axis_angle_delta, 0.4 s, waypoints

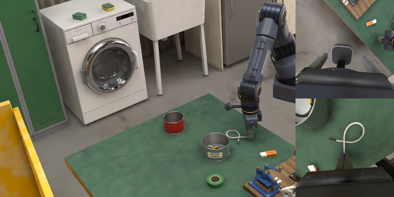R 502 -282 17, 0 0 -100, -96 -28 0, 3. L 445 -28 252, 0 0 -100, 0 -100 0, 110. Camera 2040 -40 1177, -78 -35 -52, -33 94 -12

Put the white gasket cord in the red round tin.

right position: 0.1 -2.5 15.4; rotation: -0.42 -0.47 -0.78 7.3; gripper: 0.0
left position: 0.0 0.0 0.0; rotation: -0.46 -0.88 -0.05 0.1
